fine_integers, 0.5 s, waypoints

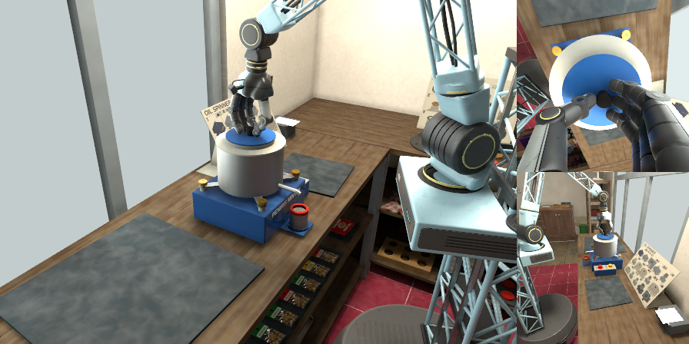R 616 -100 309, 8 -4 -100, 82 -57 9, 24, tips 0 -23 175, 30 18 177, 0 25 178, -30 17 177. Base. Camera 376 1023 755, 17 -87 -46, -98 -20 1
61591,-10048,30912,27232,14206,807,2435,0,-2291,17520,3034,1774,17652,0,2473,17841,-3034,1737,17656,0,0,0

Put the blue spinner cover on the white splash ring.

61592,-10041,30905,26928,14801,823,2155,0,-2294,17521,3034,1719,17655,0,2424,17841,-3034,1681,17659,0,3,-1
